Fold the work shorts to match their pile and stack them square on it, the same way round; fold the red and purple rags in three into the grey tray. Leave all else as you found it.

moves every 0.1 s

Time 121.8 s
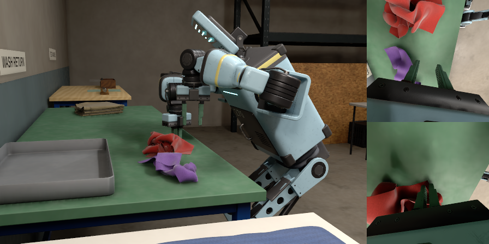C510 R495585603500600499581501559007e485527679 L509556552499600500600501505042e571521510

R499495505500502499500 L499501503500500499500
R498487510501505499500 L498502506
R497482514501506500495 L497503509
R497483517500506500500 L497504511499500500500
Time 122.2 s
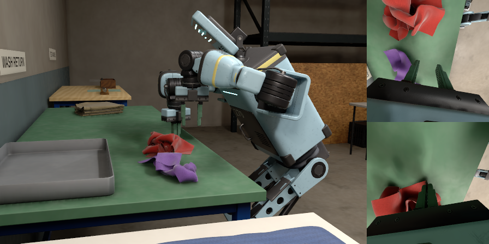C510 R494580607500600500584500554002e484525683 L508557555500600500600500505042e569521510

R497489519500507500500 L497505513
R496496521500508500500 L496506516
R496500523500509499500e494496523 L496508519e489496505
R496500526500509499500 L496510522e486498505
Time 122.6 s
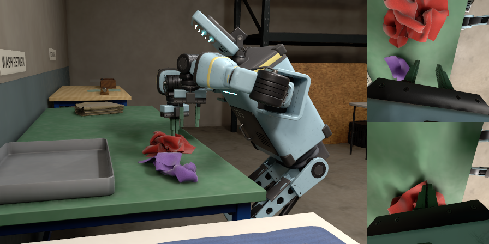C510 R492578617500600500590500543002e481523692 L507560562500600499600500506042e564520512

R496500527501510500500 L495510523e482501507
R496500526501510500500 L495511523e483503506
R496500522500510500500 L496510520e485502506
R497500517500509500500 L497508515e489501504
